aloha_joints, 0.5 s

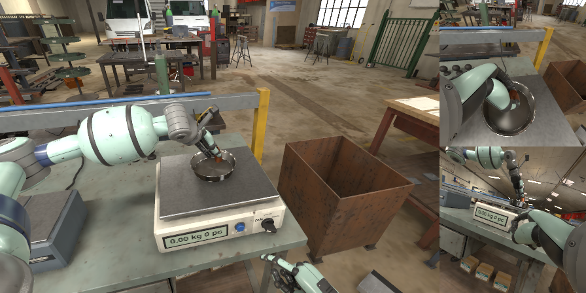R joints 41 39 -81 111 -137 6 -158, 401 67 41, 1 67 -74, 49 64 59, 0, tips 33 78 95, 29 109 121, 6 40 64, -10 38 59. L joints 58 70 -55 118 44 -73 111, 581 349 214, 39 -39 -83, -62 -78 8, 16, tips 15 -30 124, 21 -61 125, 3 -61 125, -12 -56 122. Torso joints 491. Camera 126 48 578, 71 45 -54, 53 -85 -1
[1.005, 1.229, -0.966, 2.059, 0.771, -1.280, 1.939, 0.16, 0.015, -0.030, 0.124, 0.021, -0.061, 0.125, 0.003, -0.061, 0.125, -0.012, -0.056, 0.122, 0.710, 0.685, -1.416, 1.939, -2.391, 0.099, -2.760, 0.00, 0.033, 0.078, 0.095, 0.029, 0.109, 0.121, 0.006, 0.040, 0.064, -0.010, 0.038, 0.059, 0.491]

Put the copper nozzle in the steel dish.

[0.976, 1.223, -0.975, 2.047, 0.740, -1.255, 1.954, 0.01, 0.015, -0.045, 0.120, 0.020, -0.051, 0.121, 0.004, -0.055, 0.123, -0.012, -0.056, 0.122, 0.707, 0.685, -1.413, 1.940, -2.393, 0.100, -2.760, 0.00, 0.033, 0.078, 0.094, 0.029, 0.109, 0.121, 0.006, 0.041, 0.064, -0.010, 0.038, 0.059, 0.491]
